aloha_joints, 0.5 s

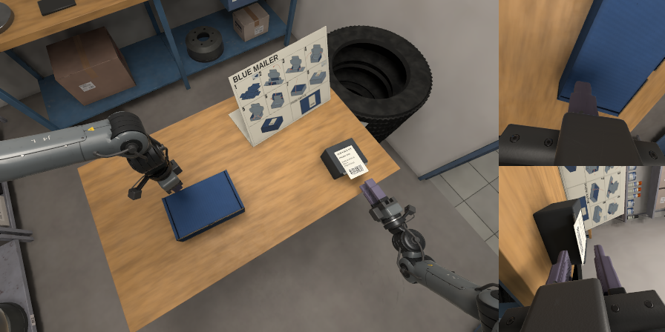R joints 30 48 -109 52 70 18 0, 492 -377 84, 86 50 -8, 7 4 100, 34. L joints 78 52 -106 107 -66 -8 99, 394 261 147, -8 -9 -99, -68 -73 12, 0. Torso joints 618. Base. Camera 216 6 865, 36 4 -93, 11 -99 0
[1.356, 0.915, -1.844, 1.861, -1.159, -0.131, 1.734, 0.00, 0.528, 0.840, -1.906, 0.905, 1.223, 0.309, -0.003, 0.37, 0.618, 0.000, 0.000, 0.000]

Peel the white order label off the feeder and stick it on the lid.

[1.355, 0.915, -1.845, 1.860, -1.158, -0.131, 1.733, 0.00, 0.521, 0.806, -1.888, 0.859, 1.209, 0.313, 0.007, 0.37, 0.618, 0.000, 0.000, 0.000]
